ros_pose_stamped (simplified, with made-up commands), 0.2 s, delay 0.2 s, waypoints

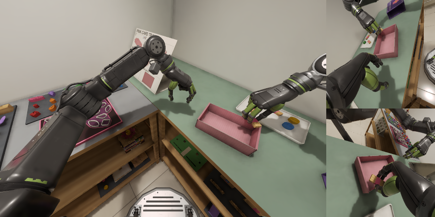R 372 -352 879, 1 -1 -100, -7 100 -1, 20, tips 15 30 124, 23 64 125, 6 65 125, -10 43 56, -22 42 51. L 472 -76 897, -2 -2 -100, 13 99 -2, 56, tips 15 -11 125, 24 -82 125, 7 -83 125, -10 -40 66, -22 -39 60. Base. Head 0 45. Camera 103 -2 1204, 71 0 -71, 0 -100 0
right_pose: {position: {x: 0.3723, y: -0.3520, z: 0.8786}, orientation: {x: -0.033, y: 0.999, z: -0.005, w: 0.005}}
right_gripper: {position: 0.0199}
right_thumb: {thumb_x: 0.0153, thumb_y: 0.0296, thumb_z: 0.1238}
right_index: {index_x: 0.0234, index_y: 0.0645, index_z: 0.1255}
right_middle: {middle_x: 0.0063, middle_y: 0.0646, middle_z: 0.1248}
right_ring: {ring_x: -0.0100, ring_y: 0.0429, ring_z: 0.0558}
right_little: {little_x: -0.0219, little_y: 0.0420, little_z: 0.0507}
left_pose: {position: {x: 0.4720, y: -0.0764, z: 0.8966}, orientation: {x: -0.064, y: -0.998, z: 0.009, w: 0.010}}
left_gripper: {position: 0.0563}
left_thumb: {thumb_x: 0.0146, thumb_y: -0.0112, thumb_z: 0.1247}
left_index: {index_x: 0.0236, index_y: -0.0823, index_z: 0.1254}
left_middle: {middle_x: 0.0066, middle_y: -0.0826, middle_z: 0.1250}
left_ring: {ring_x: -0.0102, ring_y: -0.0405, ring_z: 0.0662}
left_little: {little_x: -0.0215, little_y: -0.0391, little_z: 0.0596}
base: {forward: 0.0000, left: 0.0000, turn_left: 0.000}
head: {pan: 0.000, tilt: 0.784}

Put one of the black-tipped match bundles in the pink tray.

right_pose: {position: {x: 0.3643, y: -0.3300, z: 0.8246}, orientation: {x: -0.059, y: 0.998, z: -0.001, w: 0.004}}
right_gripper: {position: 0.0054}
right_thumb: {thumb_x: 0.0162, thumb_y: 0.0388, thumb_z: 0.1215}
right_index: {index_x: 0.0227, index_y: 0.0591, index_z: 0.1242}
right_middle: {middle_x: 0.0060, middle_y: 0.0604, middle_z: 0.1235}
right_ring: {ring_x: -0.0100, ring_y: 0.0433, ring_z: 0.0557}
right_little: {little_x: -0.0216, little_y: 0.0421, little_z: 0.0505}
left_pose: {position: {x: 0.4719, y: -0.0768, z: 0.8967}, orientation: {x: -0.064, y: -0.998, z: 0.009, w: 0.010}}
left_gripper: {position: 0.0561}
left_thumb: {thumb_x: 0.0147, thumb_y: -0.0110, thumb_z: 0.1247}
left_index: {index_x: 0.0236, index_y: -0.0825, index_z: 0.1255}
left_middle: {middle_x: 0.0066, middle_y: -0.0825, middle_z: 0.1250}
left_ring: {ring_x: -0.0100, ring_y: -0.0406, ring_z: 0.0652}
left_little: {little_x: -0.0213, little_y: -0.0391, little_z: 0.0590}
base: {forward: 0.0001, left: 0.0002, turn_left: 0.000}
